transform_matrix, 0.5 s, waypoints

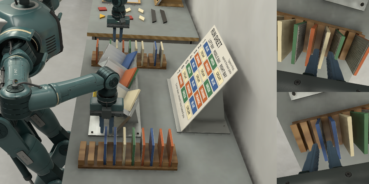R 359 -362 131, 1 0 -100, 100 1 1, 18. L 389 372 132, 0 0 -100, -100 -1 0, 18. Base. Camera 376 -1442 982, 6 84 -54, 100 -3 7
right matrix: -0.009 1.000 0.007 0.359 1.000 0.009 0.002 -0.362 0.002 0.007 -1.000 0.131; gripper: 0.018
left matrix: 0.008 -1.000 -0.002 0.389 -1.000 -0.008 -0.001 0.372 0.001 0.002 -1.000 0.132; gripper: 0.018
base: 0.000 0.000 0.000

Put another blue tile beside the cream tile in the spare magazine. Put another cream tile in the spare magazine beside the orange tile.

right matrix: -0.009 1.000 0.007 0.358 1.000 0.009 0.003 -0.366 0.003 0.007 -1.000 0.094
left matrix: 0.009 -1.000 -0.003 0.389 -1.000 -0.009 -0.001 0.376 0.001 0.003 -1.000 0.096
